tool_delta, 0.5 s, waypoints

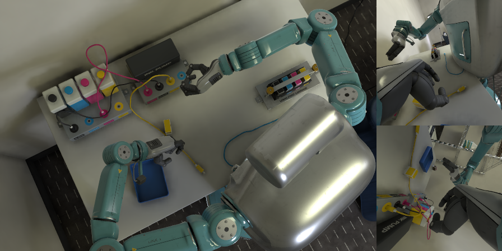R -21 1202 383, -82 47 33, -40 -5 -92, 11, tips 18 28 107, 18 65 108, 6 43 74. L -49 1266 135, 35 90 -26, -73 10 -67, 11, tips 18 -29 106, 17 -65 108, 7 -44 74. Base. Camera 1407, 0 98 18, 100 0 0

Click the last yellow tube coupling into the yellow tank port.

R500500500500500500501t500500500i500500500m500500500 L484466624492519491500t499501500i500500499m500500500
